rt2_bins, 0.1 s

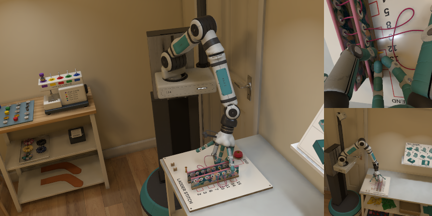R 547 134 56, 27 -32 -91, -48 77 -42, 15, tips 0 -16 146, 113 -37 129, 9 12 147, -9 12 147, -112 -36 130. Base. Camera 1838 -166 1095, -88 4 -48, 9 99 -9

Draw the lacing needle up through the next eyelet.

0 128 126 126 128 128 128 231 128 128 128 128 128 128 128 128 128 128 128 128 128 128 128 128 128 128
